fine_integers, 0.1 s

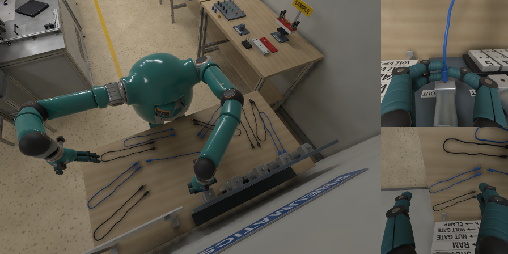R 314 -464 255, 0 0 -100, 0 100 0, 126, tips 0 -75 146, 12 74 147, -12 74 147. L 589 -20 190, 10 -1 -100, 9 100 0, 5, tips 0 13 129, 12 -9 129, -12 -10 131. Base. Camera 674 -126 974, -42 20 -88, 40 92 2
31415,-46422,25547,-6,31403,-9,12610,0,-7490,14558,1151,7364,14674,-1152,7364,14674,58941,-1959,18956,1312,30405,-60,528,0,1271,12949,1151,-902,12929,-1151,-1034,13091,0,0,0

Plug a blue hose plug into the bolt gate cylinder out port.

31472,-46429,25524,-6,31408,-4,12610,0,-7487,14560,1151,7360,14675,-1151,7360,14675,59802,-1950,19057,1288,30344,-83,0,0,-146,12002,1151,12,12419,-1151,275,12282,0,-8,2
